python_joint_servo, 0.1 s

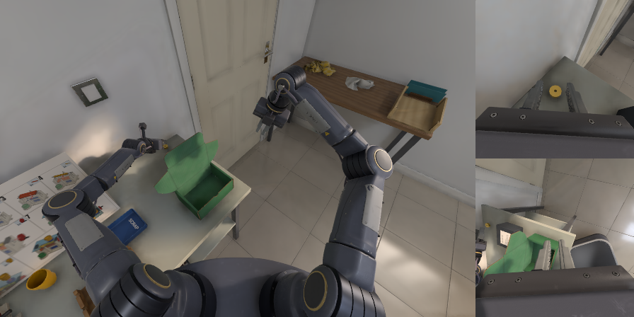R joints 22 71 97 72 95 -100 71, 581 -88 1094, 17 24 -95, -35 -89 -29, 13. L joints 51 79 66 59 88 -26 4, 746 414 867, 78 -7 -62, -9 -100 0, 40. Torso joints 549. Base. Camera 51 1 1558, 64 0 -77, 0 -100 0
right.servo_j([0.382, 1.238, 1.691, 1.260, 1.653, -1.748, 1.246])
right.gripper.move(0.013)
left.servo_j([0.896, 1.374, 1.154, 1.029, 1.544, -0.457, 0.073])
left.gripper.move(0.040)
torso.move(0.549)
base.move(0.000, 0.000, 0.000)

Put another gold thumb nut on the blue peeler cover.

left.servo_j([0.869, 1.445, 1.155, 0.949, 1.562, -0.422, 0.009])
